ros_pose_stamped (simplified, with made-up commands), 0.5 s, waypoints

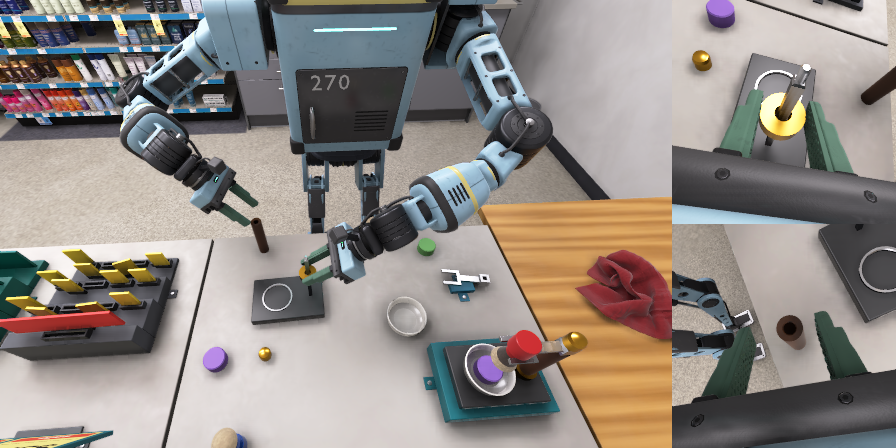R 317 -264 951, 13 63 -76, 98 -20 0, 52. L 478 -124 928, 5 -81 -58, -100 -7 1, 36. Base. Camera 816 -92 1491, -64 5 -77, 7 100 0
right_pose: {position: {x: 0.3174, y: -0.2644, z: 0.9513}, orientation: {x: -0.727, y: -0.595, z: -0.266, w: 0.216}}
right_gripper: {position: 0.0520}
left_pose: {position: {x: 0.4777, y: -0.1238, z: 0.9282}, orientation: {x: 0.651, y: -0.605, z: 0.332, w: 0.316}}
left_gripper: {position: 0.0364}
base: {forward: 0.0000, left: 0.0000, turn_left: 0.000}

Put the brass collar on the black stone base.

right_pose: {position: {x: 0.3226, y: -0.2541, z: 0.9152}, orientation: {x: -0.727, y: -0.595, z: -0.266, w: 0.216}}
left_pose: {position: {x: 0.4776, y: -0.1226, z: 0.8437}, orientation: {x: 0.651, y: -0.605, z: 0.333, w: 0.315}}
left_gripper: {position: 0.0316}
base: {forward: -0.0001, left: 0.0000, turn_left: 0.000}
